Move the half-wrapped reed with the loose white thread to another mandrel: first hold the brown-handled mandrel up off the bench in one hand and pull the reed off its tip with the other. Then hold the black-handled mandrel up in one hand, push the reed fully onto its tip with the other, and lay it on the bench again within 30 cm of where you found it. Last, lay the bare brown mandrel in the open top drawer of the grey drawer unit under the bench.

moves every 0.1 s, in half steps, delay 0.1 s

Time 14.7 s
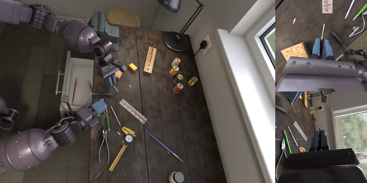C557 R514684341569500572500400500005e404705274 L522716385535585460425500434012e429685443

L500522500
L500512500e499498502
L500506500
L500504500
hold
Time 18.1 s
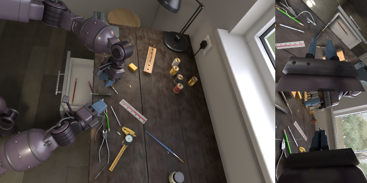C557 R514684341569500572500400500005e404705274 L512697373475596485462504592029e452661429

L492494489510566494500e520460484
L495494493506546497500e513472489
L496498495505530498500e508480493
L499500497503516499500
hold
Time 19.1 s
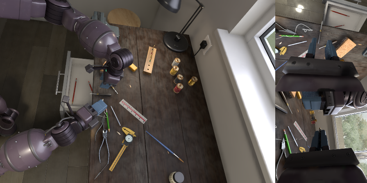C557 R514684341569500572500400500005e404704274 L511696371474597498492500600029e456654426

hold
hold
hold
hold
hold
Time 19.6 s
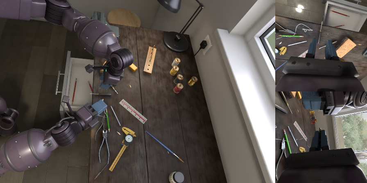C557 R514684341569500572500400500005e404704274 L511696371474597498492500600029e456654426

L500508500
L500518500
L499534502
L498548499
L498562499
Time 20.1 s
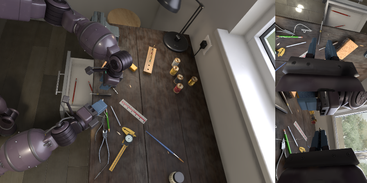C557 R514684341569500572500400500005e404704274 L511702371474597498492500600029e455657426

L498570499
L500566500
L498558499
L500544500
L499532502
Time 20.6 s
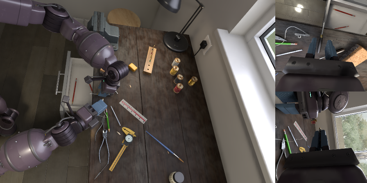C557 R514684341569500572500400500005e404704274 L511718371474597498492500600029e453664423

L500522500
L501516498
L500512500
R500500500
hold
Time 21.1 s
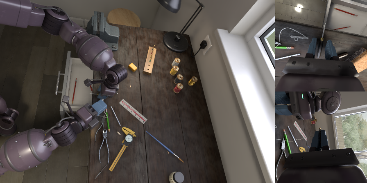C557 R514684341569500572500400500005e404704274 L511721371474597498492500600028e453665422

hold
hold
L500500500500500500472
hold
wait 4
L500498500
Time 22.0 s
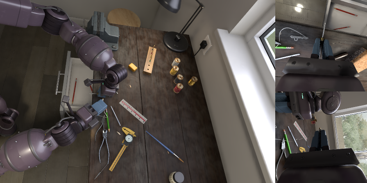C557 R514684341569500572500400500005e404704274 L511721371474597498492500600012e453665422

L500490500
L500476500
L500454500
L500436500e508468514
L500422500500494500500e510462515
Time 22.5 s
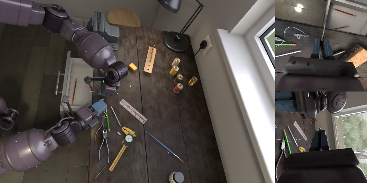C557 R514684341569500572500400500005e404704274 L511712371475597498493500600013e454662424

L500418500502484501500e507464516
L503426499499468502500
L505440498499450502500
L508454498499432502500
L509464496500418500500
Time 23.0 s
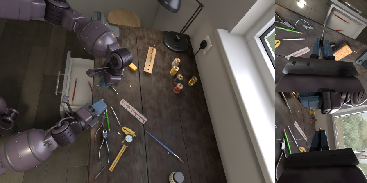C557 R514684341569500572500400500005e404704274 L512695371476597490460500592013e454656428

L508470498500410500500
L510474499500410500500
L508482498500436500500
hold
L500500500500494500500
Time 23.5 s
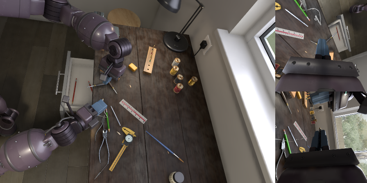C557 R514684341569500572500400500005e404704274 L514690370486597478415500553000e452657432

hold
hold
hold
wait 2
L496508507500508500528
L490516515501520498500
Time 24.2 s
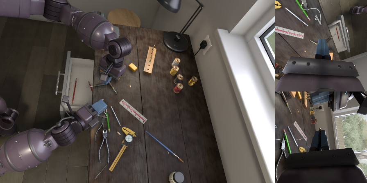C557 R514684341569500572500400500005e404704274 L514690370486597478415500553000e452657433

L482530529501540498500
L477540538501556498500
L473548545503564499500
L473548545504562497500
L481536535502548497500
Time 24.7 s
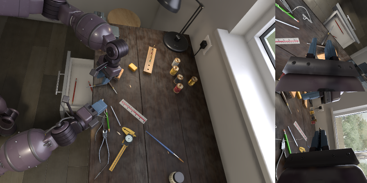C557 R514684341569500572500400500005e404704274 L508700380480597488449500586028e448659438

L487524523501532498500
L494510510500516500500
hold
hold
L500500500
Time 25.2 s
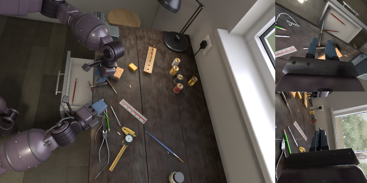C557 R514684341569500572500400500005e404704274 L506703383479597491462500592028e447660440

hold
L500506500
L500512500
L502526501
L502540501
L501552503
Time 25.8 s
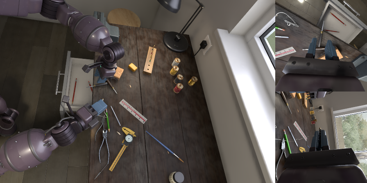C557 R514684341569500572500400500005e404704274 L506709383479597491462500592028e447662439

L503556504
L503550502
L502540501
L500528500
L500520500
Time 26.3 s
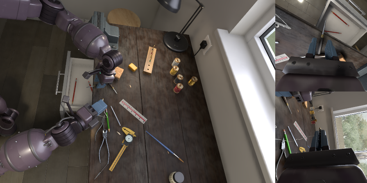C557 R514684341569500572500400500005e404704274 L507719384479597491462500592028e445667437

L500514500
L500510500500502500500
hold
hold
hold
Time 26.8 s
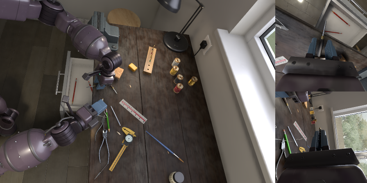C557 R514684341569500572500400500005e404704274 L507721384479597491462500593028e445667436

hold
hold
hold
L500504500
L500502500500500500472
L500500500
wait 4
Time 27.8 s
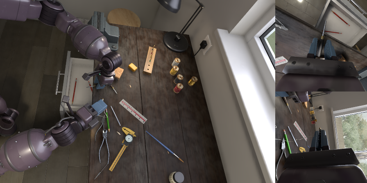C557 R514684341569500572500400500005e404704274 L507721384479597492462500593012e445667437

hold
hold
L500498500
L500490500
L500478500e503484506
L500456500
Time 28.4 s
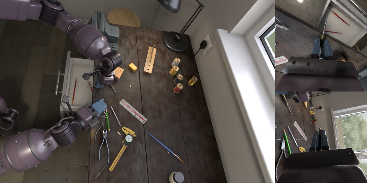C557 R514684341569500572500400500005e404704274 L507719384479597492462500593012e446666437

L500436500500498500500
L502422497500492500500
L504416493500484500500
L509422484499468502500
L514434478499450502500
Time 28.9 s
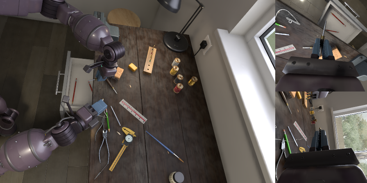C557 R514684341569500572500400500005e404704274 L508698382481597488448500585012e448659439

L519448469499432502500
L525456463500418500500
L524464461500414500500e510494487
L522468460500420500500
L518472460500434500500
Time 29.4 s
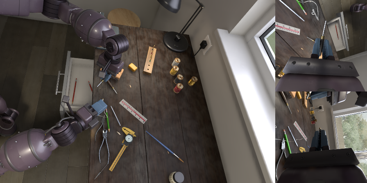C557 R514684341569500572500400500005e404704274 L513689373491597479408500539012e450657436

L512480458500450500500
L505490462500470500500
L501496466500486500500
L499498477
R500500500 L497500485
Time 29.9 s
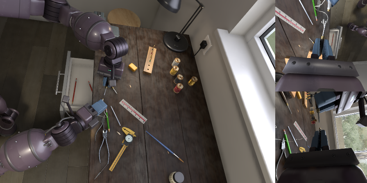C557 R514684341569500572500400500005e404704274 L515686364497597478401500515012e452658431

L498502492
hold
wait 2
R501500503
R502500505
R502500513
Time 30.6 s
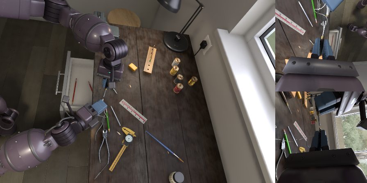C557 R514684342569500572500400500005e404704274 L514686363496597478401500515012e453658430

R502500517
R503500520
R503500520
R504500521
R504500523
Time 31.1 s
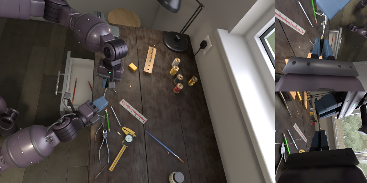C557 R515684346569500572500400500005e406703277 L514686364497597478401500515012e453658430

R503500524
R502500529
R501500530
R501498530
R501498528
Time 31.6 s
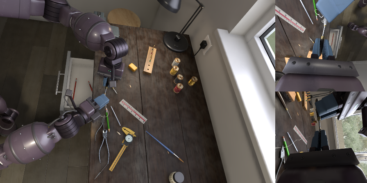C557 R516684348570500572500400500005e406703279 L515686366497598480401500514012e452657431

hold
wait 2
R500496516
R500496509
R498498499
R498498492
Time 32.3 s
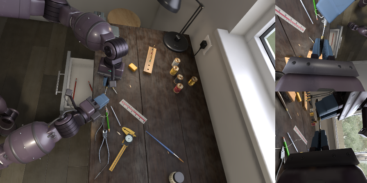C557 R515684348569500572500400500005e406703278 L515686365497598479401500514012e452657431

R498500487e496506495
R498500487
R499500490
hold
L501498503
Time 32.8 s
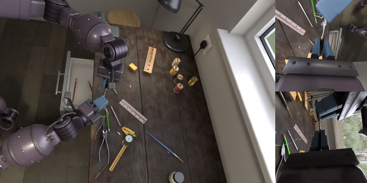C557 R515684346569500573500400500005e406704277 L514686363496597477401500515012e453658430

hold
hold
hold
hold
hold
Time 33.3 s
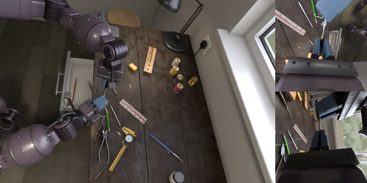C557 R515684346569500573500400500005e406703277 L514686363496597477401500515012e453658430

R500502500
R501500503500500500521
R501500503
hold
hold
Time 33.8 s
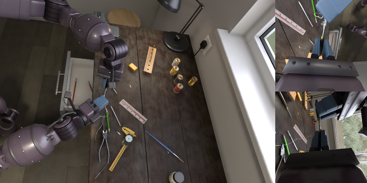C557 R515684346569500573500400500005e406703277 L514686363496597478401500515012e453658430

hold
hold
hold
hold
hold
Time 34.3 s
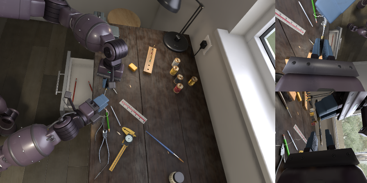C557 R515684346569500573500400500026e406703277 L514686363496597478401500515012e453658430

hold
hold
R499500490 L502500505
R496500477 L502500513
R493500455 L501504523500496500500
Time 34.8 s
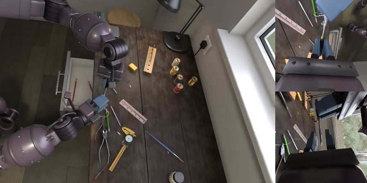C557 R515684344569500573500400500026e405704276 L515686365496597478401500515012e452658431

R491500438 L499512531500490500500
R488500418 L494528540500476500500
R489500409e475512445 L489546544500462500500
R488500411 L480568544500446500500
R489500425 L478582540500438500500
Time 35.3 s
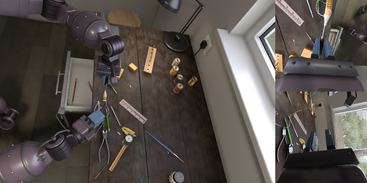C557 R512684325569500573500400500026e400706263 L513695374502597478401500490012e446663440

R493500446 L478590531500444500500
R495500468 L483586523500456500500e466536520
R498500483 L490576513500474500500e477528508
L496562507500488500500
L499546502
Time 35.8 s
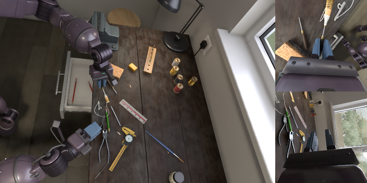C557 R510684316569500573500400500026e398707258 L509715379509597479409500458012e438672444

L499536502
L500522500
L499516497
L501510498
L500508500
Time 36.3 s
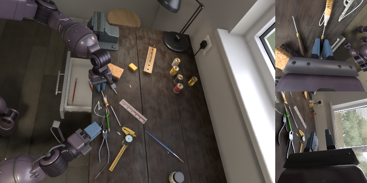C557 R510684317569500573500400500026e398707258 L509721379509597480409500458012e437674443

hold
hold
hold
L500502500
L500500500500498500517
hold
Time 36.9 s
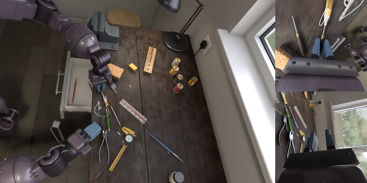C557 R510684317569500573500400500026e398707258 L509721379509597480409500458012e437674443

L500500500500500500500
hold
hold
hold
L500498500
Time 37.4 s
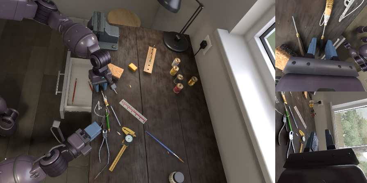C557 R510684317569500573500400500026e398707258 L509721379509597480410500457029e437674443

L500490500
L502476501
L503458504498498499500
L506444506495496497500
L516440513486490492500
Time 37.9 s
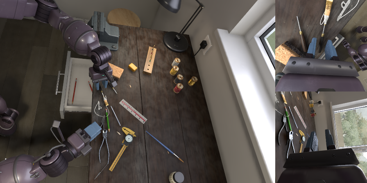C557 R510684317569500573500400500026e398707258 L510712380511597478410500456029e438672445

L529446523478484486500
L538464530471478482500e475498532
L541478534469476481500
L536490529473480483500
L524496518481486489500
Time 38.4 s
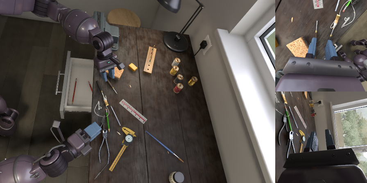C557 R510684316569500573500400500026e398707258 L518704387529587461419500441029e432672451

L513498510490494494500
hold
hold
hold
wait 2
R500500500 L502508497502500501495
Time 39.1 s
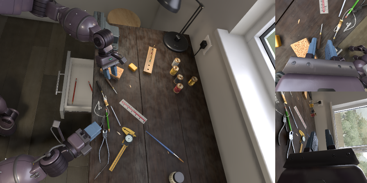C557 R510684317569500573500400500026e398707258 L520704388532585458421500439029e431673452

L504518493503500502500
L507532488506500506500
L510540487510502508500
L510546485511502509500
L510546487510502506500
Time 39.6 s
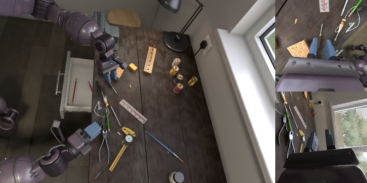C557 R510684317569500573500400500026e398707258 L521711386528588462420500440024e434675447

L506540490507500504500
L503532495505500503500
R500500500 L501522498
L502516501
L500512500
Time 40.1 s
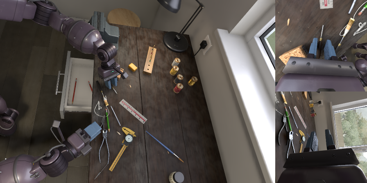C557 R510684317569500573500400500026e398707258 L522719384525591466420500440024e436677443

L500508500
hold
hold
L500502500
L500500500500500500477
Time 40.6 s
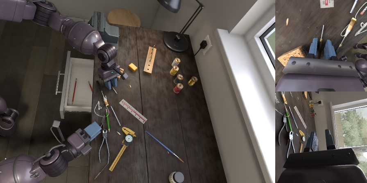C557 R510684317569500573500400500026e398707258 L522720384525591466420500440023e436677443

hold
hold
hold
hold
hold
